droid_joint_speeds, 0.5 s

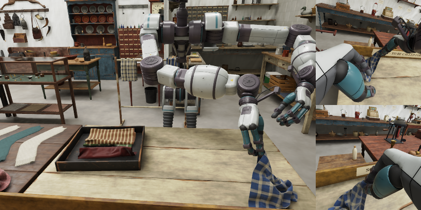R joints 85 -5 -85 66 20 -81 118, 834 285 982, 33 29 -90, 81 -58 11, 0, tips 20 49 154, 29 64 155, 6 63 154. L joints 81 86 -87 104 127 -22 6, 630 423 1023, 7 -70 -71, -100 -9 0, 29, tips 21 -33 153, 30 -83 154, 6 -83 155. Torso joints 533. Base. Camera 1499 11 1402, -93 -11 -36, -11 99 -2

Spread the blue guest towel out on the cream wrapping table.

[0.24, 0.23, 0.00, 0.44, 0.15, -0.13, -0.43, 1.00, 0.000, 0.004, -0.001, 0.000, -0.003, -0.001, 0.000, 0.000, 0.000, 0.00, 0.00, 0.00, 0.00, 0.00, 0.00, 0.00, 0.75, 0.000, 0.000, 0.000, 0.000, 0.000, 0.000, 0.000, 0.000, 0.000, 0.000, 0.000, 0.000, 0.000]
